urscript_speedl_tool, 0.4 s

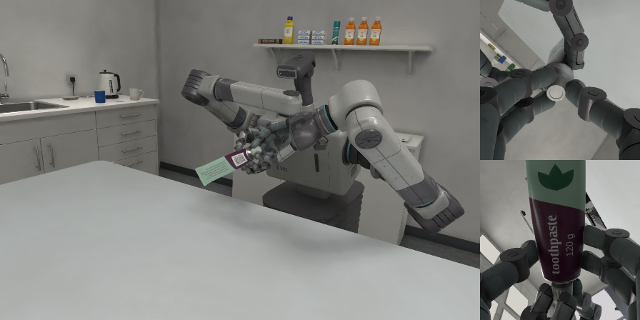R 19 222 782, -55 17 -82, 50 85 -16, 29, tips 0 -23 145, 12 24 146, -12 22 145. L 53 200 759, -78 52 35, 2 58 -81, 6, tips 0 12 145, 12 -11 146, -12 -11 146. Camera 395, 1 28 96, 100 -4 0

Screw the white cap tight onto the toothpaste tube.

speedl(in_tool([-0.003, -0.001, 0.001, -0.29, 0.00, -0.07]), a=5) # right
rq_move(228) # right
set_thumb([0.000, 0.000, 0.000]) # right
set_index([0.000, 0.000, 0.000]) # right
set_middle([0.000, 0.000, 0.000]) # right
speedl(in_tool([-0.006, -0.002, 0.001, 0.00, 0.00, 2.08]), a=5) # left
rq_move(255) # left
set_thumb([0.000, 0.008, 0.002]) # left
set_index([0.000, -0.003, 0.001]) # left
set_middle([0.000, -0.002, 0.001]) # left
